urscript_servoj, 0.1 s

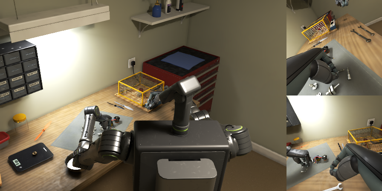R joints 65 4 38 59 -71 -4, 823 61 1024, -35 60 -72, 87 50 0, 0, tips 17 45 147, 22 59 149, 8 52 81, -12 49 72, -25 48 65. L joints 32 27 81 45 -79 -18, 734 333 879, -4 -8 -100, -88 47 0, 0, tips 18 -45 149, 19 -64 150, 8 -53 77, -12 -50 69, -26 -49 62. Torso joints 778. Camera -845 220 2075, 86 -7 -50, -5 -100 4
servoj([1.1426, 0.0721, 0.6683, 1.0304, -1.2442, -0.0721]) # right
rq_move(255) # right
set_thumb([0.017, 0.045, 0.147]) # right
set_index([0.022, 0.059, 0.149]) # right
set_middle([0.008, 0.052, 0.081]) # right
set_ring([-0.012, 0.049, 0.072]) # right
set_little([-0.025, 0.048, 0.065]) # right
servoj([0.5611, 0.4688, 1.4189, 0.7830, -1.3830, -0.3200]) # left
rq_move(255) # left
set_thumb([0.018, -0.045, 0.149]) # left
set_index([0.019, -0.064, 0.150]) # left
set_middle([0.008, -0.053, 0.077]) # left
set_ring([-0.012, -0.050, 0.069]) # left
set_little([-0.026, -0.049, 0.062]) # left
set_torso([0.778])

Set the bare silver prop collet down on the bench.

servoj([1.1417, 0.0723, 0.6707, 1.0301, -1.2451, -0.0710]) # right
rq_move(254) # right
set_thumb([0.017, 0.048, 0.145]) # right
set_index([0.021, 0.062, 0.149]) # right
set_middle([0.008, 0.052, 0.082]) # right
set_ring([-0.012, 0.049, 0.073]) # right
set_little([-0.025, 0.047, 0.065]) # right
servoj([0.5431, 0.4523, 1.4728, 0.6926, -1.3782, -0.1809]) # left
set_thumb([0.018, -0.055, 0.146]) # left
set_index([0.021, -0.054, 0.147]) # left
set_ring([-0.012, -0.051, 0.069]) # left
set_little([-0.025, -0.049, 0.062]) # left
